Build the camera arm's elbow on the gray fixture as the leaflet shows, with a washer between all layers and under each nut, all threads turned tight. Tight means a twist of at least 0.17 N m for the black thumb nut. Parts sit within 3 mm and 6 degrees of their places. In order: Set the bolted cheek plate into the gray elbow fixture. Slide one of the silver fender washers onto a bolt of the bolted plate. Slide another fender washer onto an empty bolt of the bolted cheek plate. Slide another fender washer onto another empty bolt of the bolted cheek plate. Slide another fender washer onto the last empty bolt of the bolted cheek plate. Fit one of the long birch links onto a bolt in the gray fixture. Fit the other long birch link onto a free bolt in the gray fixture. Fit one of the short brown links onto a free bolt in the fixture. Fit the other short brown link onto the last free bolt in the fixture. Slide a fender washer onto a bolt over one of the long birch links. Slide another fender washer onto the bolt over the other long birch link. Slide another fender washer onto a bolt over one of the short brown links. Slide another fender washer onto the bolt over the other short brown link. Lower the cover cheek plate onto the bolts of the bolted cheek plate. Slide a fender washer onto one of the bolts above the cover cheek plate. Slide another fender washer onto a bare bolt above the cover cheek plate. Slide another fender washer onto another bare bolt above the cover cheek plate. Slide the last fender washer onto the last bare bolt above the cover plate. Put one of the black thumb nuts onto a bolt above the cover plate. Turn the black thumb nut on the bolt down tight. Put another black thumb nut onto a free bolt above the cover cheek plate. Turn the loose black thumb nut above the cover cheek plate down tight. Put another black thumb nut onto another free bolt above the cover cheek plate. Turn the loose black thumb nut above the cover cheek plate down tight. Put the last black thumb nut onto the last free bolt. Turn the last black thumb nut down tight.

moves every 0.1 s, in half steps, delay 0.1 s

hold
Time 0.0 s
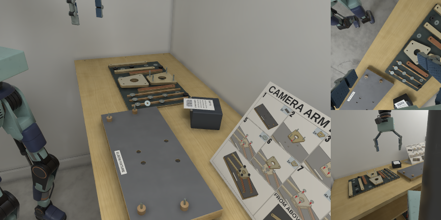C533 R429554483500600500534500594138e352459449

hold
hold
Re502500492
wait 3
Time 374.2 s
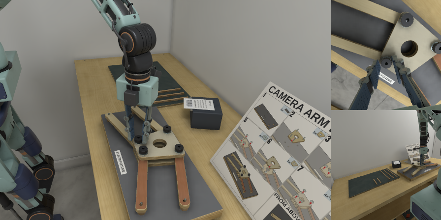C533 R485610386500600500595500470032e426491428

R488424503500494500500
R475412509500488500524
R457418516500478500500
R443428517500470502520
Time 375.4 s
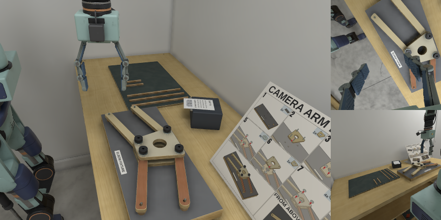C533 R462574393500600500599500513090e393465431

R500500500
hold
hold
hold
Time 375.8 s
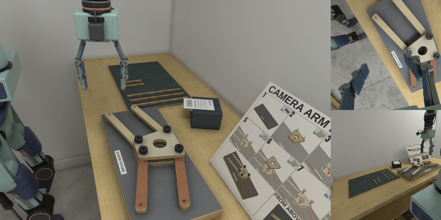C533 R461573393500600500599500513090e392465431

hold
hold
hold
hold
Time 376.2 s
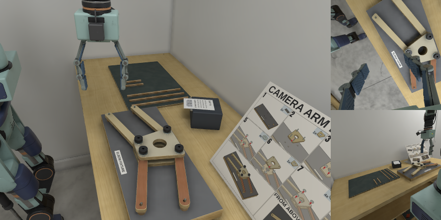C533 R461573393500600500599500513090e392465431

hold
hold
hold
hold
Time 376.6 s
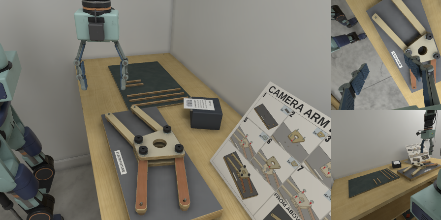C533 R461573393500600500599500513090e393465431

done
